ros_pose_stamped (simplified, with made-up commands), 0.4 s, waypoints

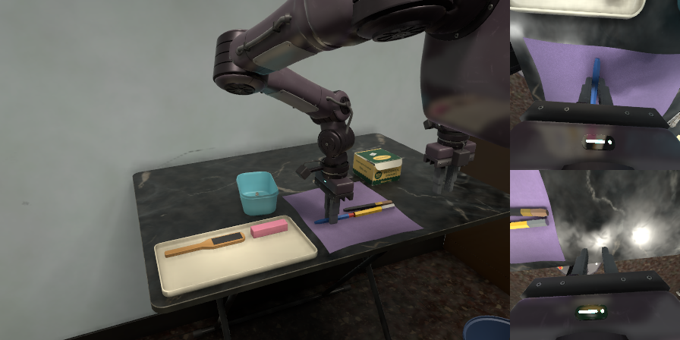R 354 -217 823, 0 -1 -100, -2 -100 1, 26. L 418 66 765, -1 0 -100, 100 -3 -1, 12. Base. Camera -281 505 1272, 86 -29 -42, -33 -94 -3
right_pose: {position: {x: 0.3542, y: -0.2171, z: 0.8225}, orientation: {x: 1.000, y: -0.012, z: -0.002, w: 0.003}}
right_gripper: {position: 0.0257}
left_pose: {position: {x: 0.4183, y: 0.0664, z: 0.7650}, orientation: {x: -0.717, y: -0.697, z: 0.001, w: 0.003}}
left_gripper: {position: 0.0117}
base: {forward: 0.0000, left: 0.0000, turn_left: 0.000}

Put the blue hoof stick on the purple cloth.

left_pose: {position: {x: 0.4187, y: 0.0665, z: 0.7653}, orientation: {x: -0.717, y: -0.697, z: 0.000, w: 0.002}}
left_gripper: {position: 0.0267}
base: {forward: -0.0001, left: 0.0001, turn_left: 0.000}
